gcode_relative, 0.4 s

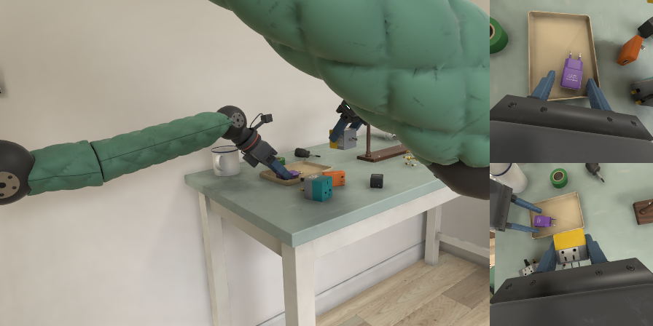R 870 -515 924, 42 47 -78, 75 -67 0, 50. L 866 -350 824, 35 -56 -75, -84 -54 1, 60. Camera -61 -489 1100, 94 25 -25, 23 -97 -8

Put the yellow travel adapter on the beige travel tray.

T1 G91 G1 X39.9 Y45.5 Z-11.8 A0.0 B0.0 C0.0 S39.7
T2 G91 G1 X-12.8 Y21.6 Z54.0 A0.0 B0.0 C0.0 S104.0
